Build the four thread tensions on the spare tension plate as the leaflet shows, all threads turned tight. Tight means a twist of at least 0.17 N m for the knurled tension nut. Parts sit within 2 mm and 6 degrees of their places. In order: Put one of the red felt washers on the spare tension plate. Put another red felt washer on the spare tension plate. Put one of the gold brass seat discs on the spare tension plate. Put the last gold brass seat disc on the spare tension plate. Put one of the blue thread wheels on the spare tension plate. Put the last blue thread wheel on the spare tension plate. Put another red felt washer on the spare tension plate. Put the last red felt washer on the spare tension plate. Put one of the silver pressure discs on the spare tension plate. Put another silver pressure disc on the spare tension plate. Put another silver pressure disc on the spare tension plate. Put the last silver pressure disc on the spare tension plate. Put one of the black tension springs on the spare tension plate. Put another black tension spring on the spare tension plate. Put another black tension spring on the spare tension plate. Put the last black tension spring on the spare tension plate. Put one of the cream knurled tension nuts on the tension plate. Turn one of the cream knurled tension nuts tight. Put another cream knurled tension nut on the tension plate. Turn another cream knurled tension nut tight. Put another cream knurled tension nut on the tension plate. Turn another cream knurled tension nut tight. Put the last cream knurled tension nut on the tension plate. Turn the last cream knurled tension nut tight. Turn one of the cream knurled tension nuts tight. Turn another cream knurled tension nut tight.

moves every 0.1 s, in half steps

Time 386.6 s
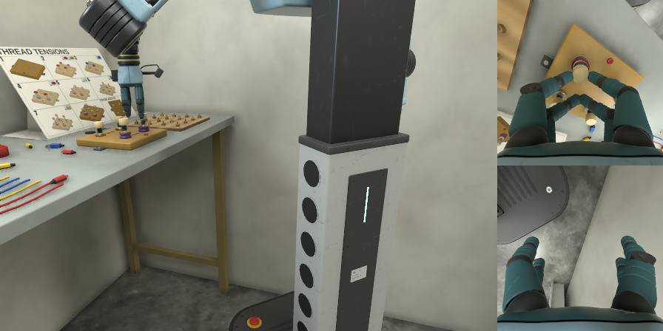C519 R586641507492598520501480598112t519434631i519566631m481566631r481434631e594512486 L413544493500600500524500403018t519517630i519484630m481495625r481505625e433490420

Lt500474487i500537478m500524485r500476484
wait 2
L502498501500502500500
L502498501500506500500
L501498503500520500500
L500498504500534500500
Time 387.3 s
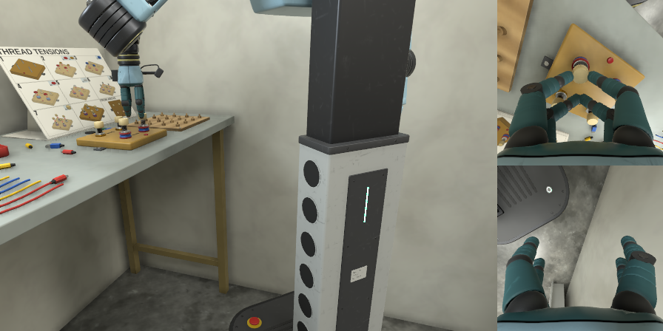C519 R586641507492598520501480598112t519434631i519566631m481566631r481434631e594512486 L413544494500600500520500402017t519517630i519484630m481495626r481505626e433490420

L501498509500550500500
L501498509500560500500
L503498510500562500500
L507498509498560499500
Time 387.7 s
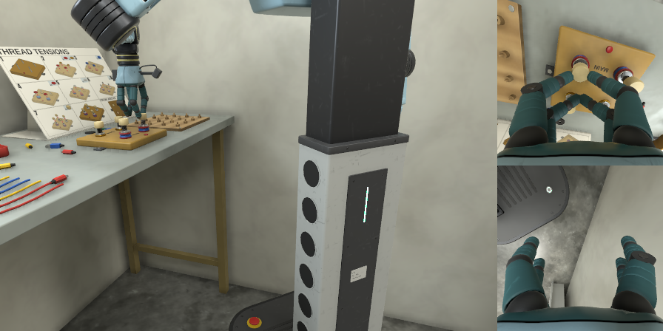C519 R586641507492598520501480598112t519434631i519566631m481566631r481434631e594512486 L412544495500600500488500401016t519516629i519484630m481495626r481505626e430487420

L512498509498556499500
L513498505498550499500
L514498501500534500500
hold
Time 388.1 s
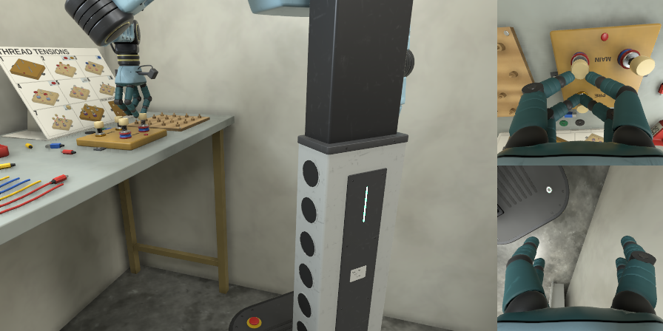C519 R586641507492598520501480598112t519434631i519566631m481566631r481434631e594512486 L412544497499600500459500409013t518514629i519485630m481495626r481505626e427484422

hold
hold
L516498491499500497500
hold
hold
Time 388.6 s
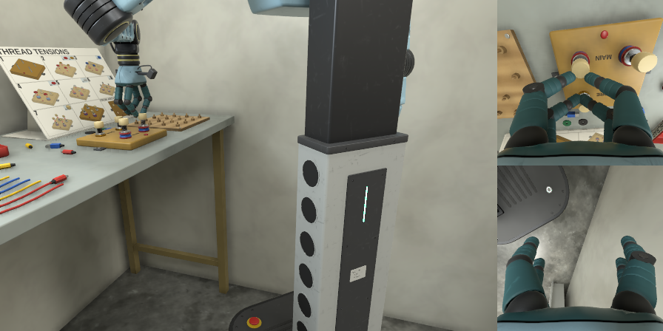C519 R586641507492598520501480598112t519434631i519566631m481566631r481434631e594512486 L412544497499600500457500410010t518513628i519486629m481495626r481505626e427484422

L516498491498496499500t501483493i500527485m500518489r500481489
L516498491498490499500t500494498i500510496m500507497r500493497
L515498489499478497500t500501500i500499500m500499500r500501500
L513498488501462498500t500503500i500497500m500497500r500503500
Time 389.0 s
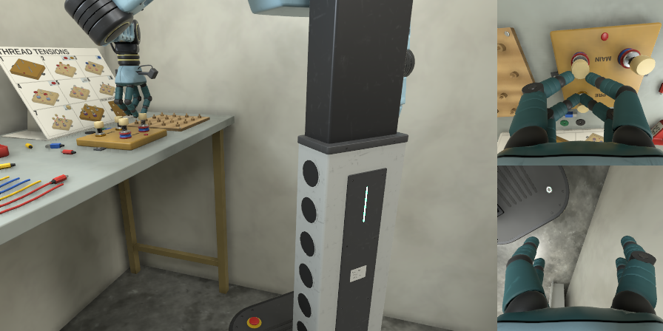C519 R586641507492598520501480598112t519434631i519566631m481566631r481434631e594512486 L412544497499600500462500407016t517515629i519484630m481494627r481506627e428484421

L511500483501426498500t501504500i500497500m500495500r500504500e524526492
L507500481500392500500t501508501i500493500m500487503r500513503e536536491
L506500479498368499500t501510501i500492500m500485504r500514504e544544492
L506500479498360499500t501507501m500487503r500513503e550544494
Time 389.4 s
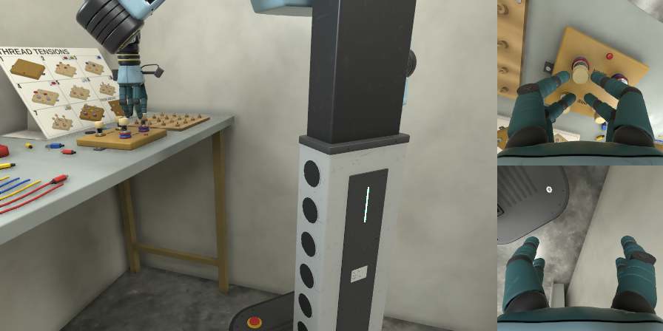C519 R586641507492598520501480598112t519434631i519566631m481566631r481434631e594512486 L414544494500600500517500401031t518524630i519476631m481483629r481516629e433490420

L511500478500360500500t501502501i500497500m500492502r500509502e555548496
L516500481499360502500m500495501
L521500485499360502500
L521498489499368502500
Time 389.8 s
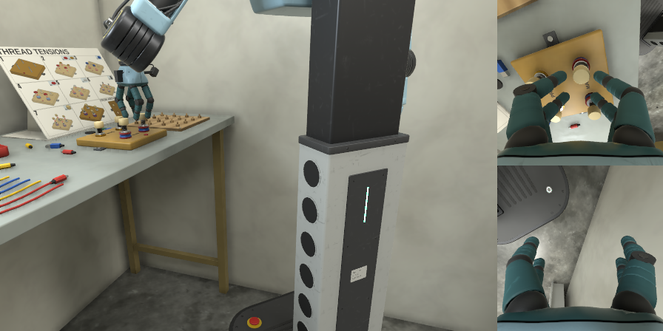C519 R586641507492598520501480598112t519434631i519566631m481566631r481434631e594512486 L415544490500600500586500449037t519526631i519474631m481475631r481525631e443498420

L516500493500408500500r500501500
L510500497500452500500
hold
hold
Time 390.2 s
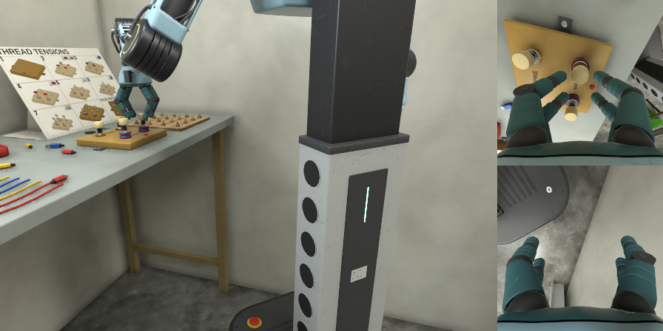C519 R586641507492598520501480598112t519434631i519566631m481566631r481434631e594512486 L417544490500600500599500488036t519526631i519474631m481475631r481526631e449502421

hold
L501498498t500494500i500505500m500505500r500495500
L501498498500502500500t500488500i500511500m500511500r500489500
Li500511500
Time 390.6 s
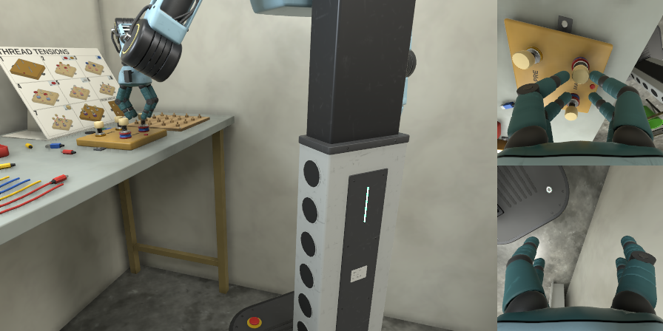C519 R586641507492598520501480598112t519434631i519566631m481566631r481434631e594512486 L417544490500600500599500487023t519519632i519480631m481481631r481519631e449502421

L501500498500502500500i500504500m500504500r500496500
L500500500500502500500t500497499
Lt500488495i500515494m500513494r500487494
L498500499500502500500t500480491i500528487m500526487r500474487
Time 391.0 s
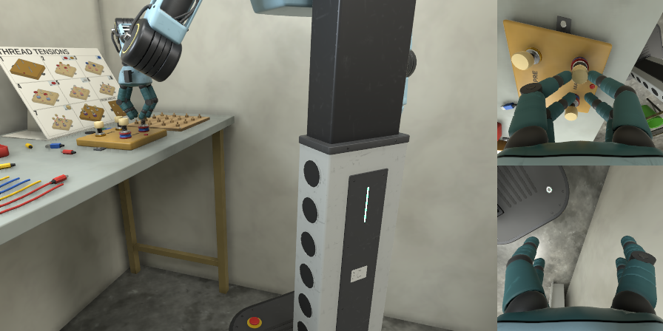C519 R586641507492598520501480598112t519434631i519566631m481566631r481434631e594512486 L418544490500600500599500486019t519517631i519482631m481490628r481511628e449502421

Lt500478489i500532483m500528484r500472484
Lt500479490i500530485m500517490r500483490
Lt500481491i500527486m500514492r500486492
Li500526487m500513493r500487493
Lt500479490i500530484m500517490r500483490
L500498500499502502500t500474486i500537477m500523484r500476484
L498498499499506502500t500473485i500538476m500524483r500475483
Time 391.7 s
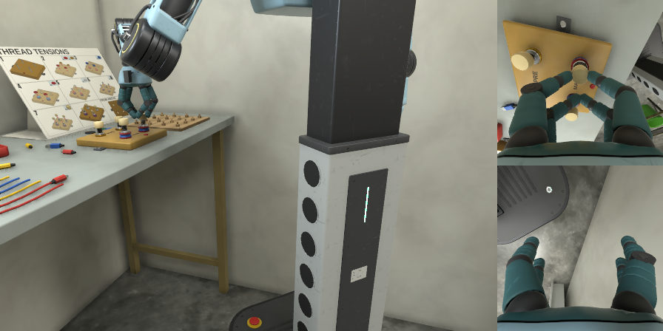C519 R586641507492598520501480598112t519434631i519566631m481566631r481434631e594512486 L417544490500600500599500485017t519516631i519483630m481495626r481505626e449502421

L496498500500518500500
L493498502500532500500m500525483
L490498503500548500500
L490498503500560500500
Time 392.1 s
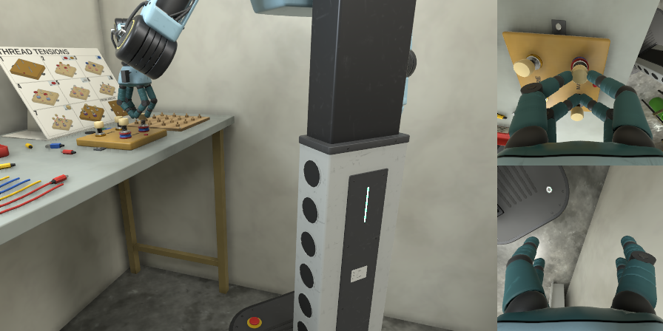C519 R586641507492598520501480598112t519434631i519566631m481566631r481434631e594512486 L417544490500600500595500469017t520516630i519483630m481495626r481505626e446500421

L490498505500564500500
L491498505500562500500
L491498505500556500500
L489498500500548500500
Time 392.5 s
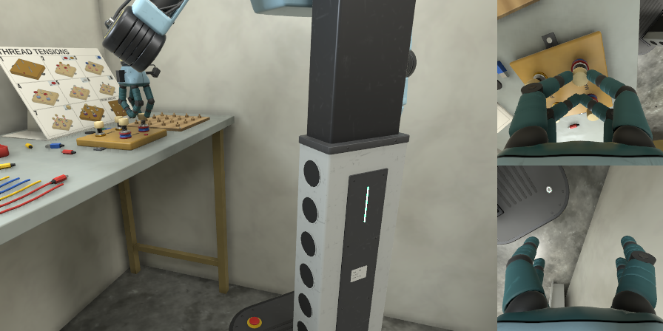C519 R586641507492598520501480598112t519434631i519566631m481566631r481434631e594512486 L416544491500600499578500437016t521516630i519483630m481495626r481505626e441497420

L491498496501532498500
L491498494500518500500
Lt497475487i501537476
hold
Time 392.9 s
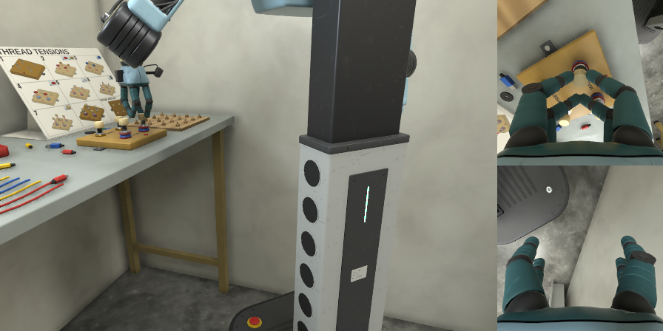C519 R586641507492598520501480598112t519434631i519566631m481566631r481434631e594512486 L416544492500600500568500427015t521515630i519484630m481495626r481505626e439495420

Li501536476
L493498491500500500500t499480491i501529484m500519488r500481488
Lt500493498i500511496m500507497r500493497
L493496491t500501500i500499500m500499500r500501500
Lt499503500i500497500m500497500r500503500
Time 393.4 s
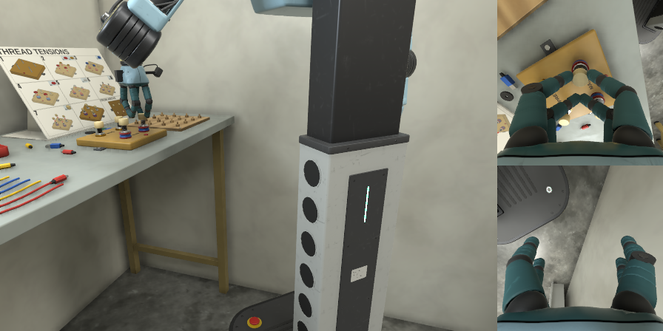C519 R586641507492598520501480598112t519434631i519566631m481566631r481434631e594512486 L415544492500600500568500427019t521517631i519482631m481494627r481506627e439495419

L494494493t499504500i500496500m500495500r500504500
Lt499508500i500492500m500487503r500513503
L500490500t499509500i500492500m500485503r500515503
L501474498t499504500i500496500m500487503r500513503
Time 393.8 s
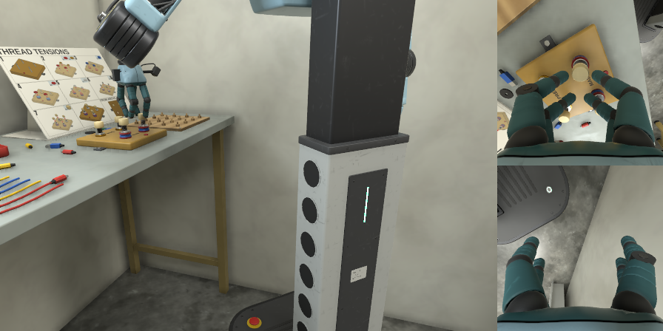C519 R586641507492598520501480598112t519434631i519566631m481566631r481434631e594512486 L414543491500600500568500427034t520525631i519475631m481483629r481517629e439495419

L500454489500498500500m500492502r500509502
L496444460500486500500m500495501e487468463
L489448429500472500500e490454432
L484470405500458500500e510454416
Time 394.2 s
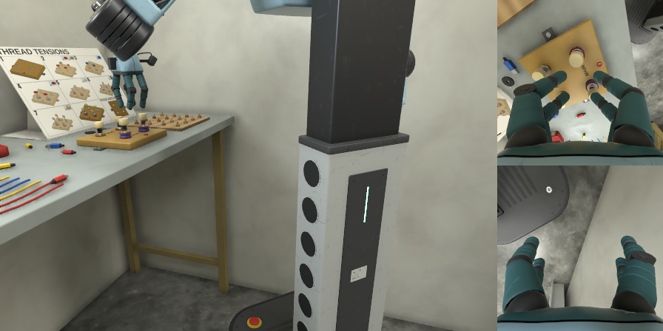C519 R586641507492598520501480598112t519434631i519566631m481566631r481434631e594512486 L413535486500600500573500432036t519526631i519474631m481475631r481525631e437491413

L482494398500448500500r500501500e536478424
L486524417498444499500e549500446
L488546444498446499500
L493554474498458499500
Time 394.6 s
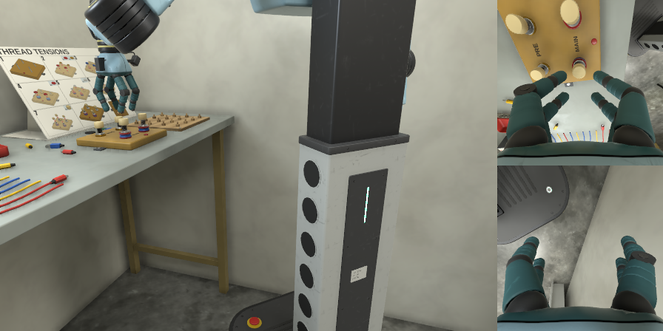C519 R586641507492598521501480598112t519434631i519566631m481566631r481434631e593512486 L410537471500600501591500458036t519526631i519474631m481475631r481526631e444489403

L498552495497472501500
L501532503499484502500
hold
L503504499500498500500
